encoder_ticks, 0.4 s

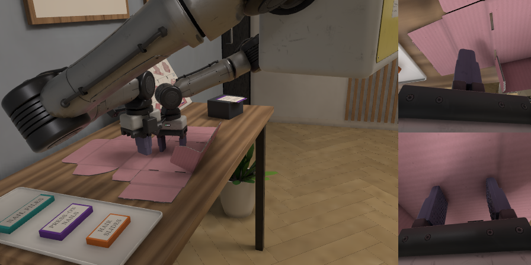R joints 58 19 -89 76 63 -74 -55, 530 -75 795, 0 0 -100, 91 42 0, 59. L joints 54 32 -79 105 59 -88 65, 449 111 873, 0 -1 -100, -8 -100 1, 0. Torso joints 405. Base. Camera -195 646 1207, 61 -72 -34, -78 -63 -5
2710,2267,1036,2908,2759,1207,1424,59,2660,2416,1146,3240,2716,1044,2793,0,405,0,0,2048

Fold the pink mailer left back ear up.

2703,2266,1031,2906,2755,1213,1424,60,2605,2432,1205,3093,2691,1105,2936,0,404,0,0,2048
